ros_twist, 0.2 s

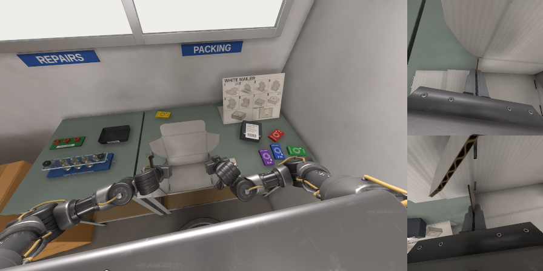R 448 -113 62, 67 13 -73, -16 99 4, 2. L 461 127 68, 64 -15 -75, -18 -98 4, 2. Base. Head -10 52. Camera 124 -14 714, 61 -11 -79, -18 -98 0

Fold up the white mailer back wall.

right_twist: {linear: {x: -0.005, y: 0.016, z: -0.002}, angular: {x: -0.04, y: 0.11, z: -0.29}}
right_gripper: {position: 0.000}
left_twist: {linear: {x: 0.002, y: -0.007, z: 0.002}, angular: {x: 0.09, y: 0.06, z: 0.33}}
left_gripper: {position: 0.000}
cmd_vel: {linear: {x: 0.000, y: 0.000}, angular: {z: 0.00}}
head: {pan: 0.00, tilt: 0.00}
